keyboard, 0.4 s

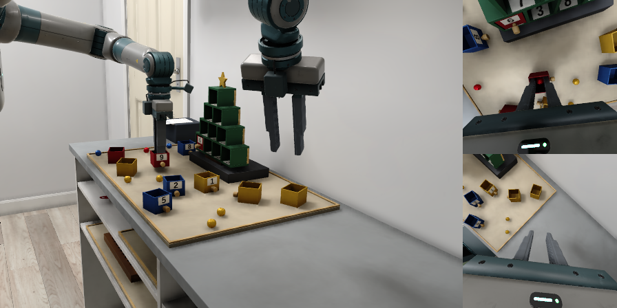R 108 188 763, 16 93 34, 91 0 -42, 34. L -198 341 1214, 0 100 0, 38 0 -93, 23. Base. Camera 395, 1 26 96, 100 -3 0

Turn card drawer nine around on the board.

L> d51 s35 e33 z2
